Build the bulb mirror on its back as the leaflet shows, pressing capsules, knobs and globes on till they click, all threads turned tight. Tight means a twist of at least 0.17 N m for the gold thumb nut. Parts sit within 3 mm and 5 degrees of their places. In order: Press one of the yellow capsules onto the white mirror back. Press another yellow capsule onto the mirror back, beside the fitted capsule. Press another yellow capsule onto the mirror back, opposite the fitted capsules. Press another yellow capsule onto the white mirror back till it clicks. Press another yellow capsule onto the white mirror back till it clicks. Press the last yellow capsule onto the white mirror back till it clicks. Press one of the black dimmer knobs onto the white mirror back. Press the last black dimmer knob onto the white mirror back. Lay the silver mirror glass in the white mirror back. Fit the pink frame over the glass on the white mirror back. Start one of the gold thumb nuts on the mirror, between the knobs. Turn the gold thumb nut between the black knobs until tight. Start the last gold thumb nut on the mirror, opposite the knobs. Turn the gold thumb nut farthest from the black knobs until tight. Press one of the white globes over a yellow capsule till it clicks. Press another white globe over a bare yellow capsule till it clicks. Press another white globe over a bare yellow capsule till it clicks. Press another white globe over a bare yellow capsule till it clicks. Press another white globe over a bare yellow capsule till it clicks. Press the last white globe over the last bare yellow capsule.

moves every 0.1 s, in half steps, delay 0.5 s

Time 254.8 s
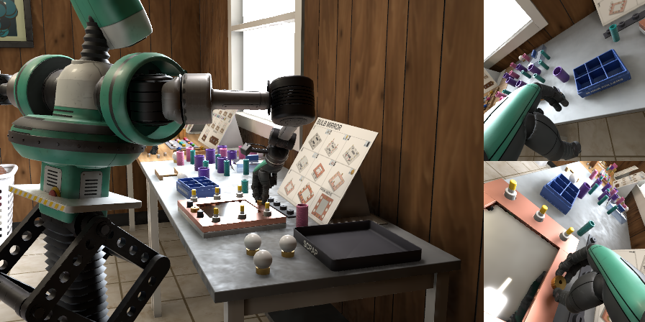C511 R514601632500600499475501597015t517532624i526563626m507561625r490541557l478542551e527517534 L414576696500600500420500440061t515491625i524415625m506416625r490459566l479461560e317519649

R511500498501596496500
R511500498501604496500e491522555
R508500500499608496500t499520493m500495498e484520576
R508500500499610496500e476524585
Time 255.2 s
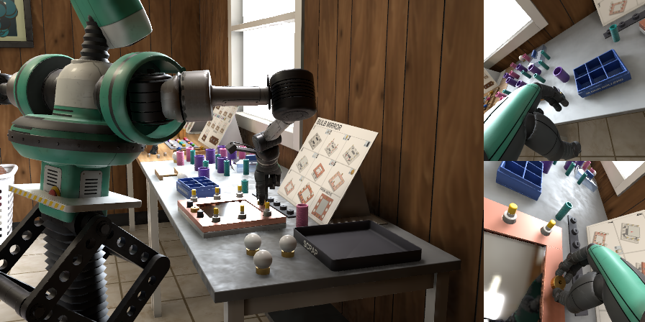C511 R514601632499600499517501599015t517531624i526562626m507560624r490542556l478542551e527519533 L414576696500600500420500440061t515491625i524415625m506416625r490459566l479461560e317519649

R507500497499608498500e470528583
R505500497499608498500i497490496
R505500497497608497500
R503500497496608499500e456530572
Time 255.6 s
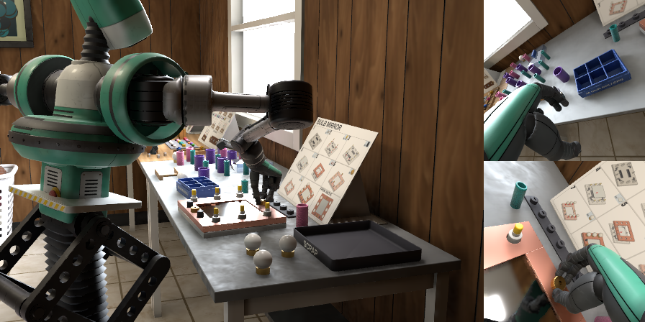C511 R514601632499600500577501564015t516530624i525561625m506559624r490543556l478542551e525524544 L414576696500600500420500440061t515491625i524415625m506416625r490459566l479461560e317519649

R501500496498608500500t504521493i497491497
R501500496498608500500e455506561
R501500496496592499500
R501498496497550497500
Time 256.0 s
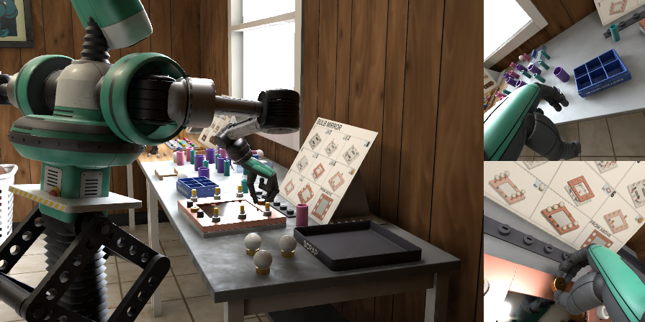C511 R514601632500600501600500490015t513529624i525560625m506559624r490543556l478542551e518531560 L414576696500600500420500440061t515491625i524415625m506416625r490459566l479461560e317519649

R501500496498516500500
hold
Rt505521494
Rt503513497i499494498m500497499
